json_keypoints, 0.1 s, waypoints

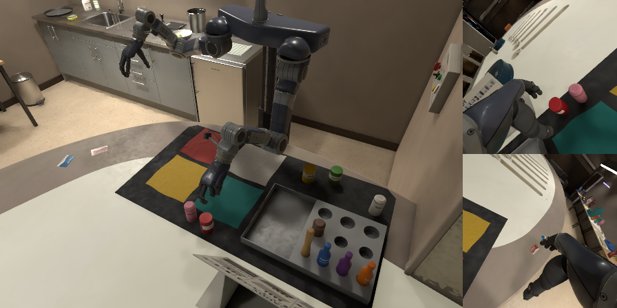R 419 -422 389, 0 0 -100, 100 0 0, 96, tips 15 -12 123, 21 106 124, 4 106 125, -13 107 122, -28 104 102. L 591 247 183, 4 2 -100, -100 -8 -4, 73, tips 15 -3 125, 24 -91 125, 6 -90 125, -10 -41 66, -21 -39 59. Base. Camera 1011 797 989, -51 -53 -67, -69 72 -4
{"right": {"points": [419.2, -421.8, 509.3, 361.2, -421.7, 389.2, 477.2, -421.6, 389.3], "thumb": [14.9, -12.0, 123.1], "index": [21.1, 105.7, 124.2], "middle": [3.9, 106.3, 125.3], "ring": [-12.5, 106.7, 121.6], "little": [-28.1, 104.4, 102.2]}, "left": {"points": [585.8, 245.6, 302.9, 544.2, 243.8, 181.1, 636.8, 251.1, 184.9], "thumb": [14.5, -2.7, 124.7], "index": [23.9, -90.8, 125.4], "middle": [6.0, -90.5, 125.0], "ring": [-10.1, -40.5, 66.0], "little": [-21.3, -39.1, 59.4]}, "base": [0.0, 0.0, 0.000]}

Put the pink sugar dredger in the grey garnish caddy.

{"right": {"points": [419.4, -421.5, 509.3, 361.2, -421.7, 389.4, 477.2, -421.6, 389.2]}, "left": {"points": [601.8, 223.0, 302.4, 559.4, 222.0, 181.0, 651.9, 226.1, 184.0], "thumb": [14.6, -2.6, 124.7], "index": [23.9, -91.0, 125.3], "middle": [6.0, -90.6, 125.0], "little": [-21.0, -39.0, 58.9]}, "base": [-0.3, 0.3, 0.000]}
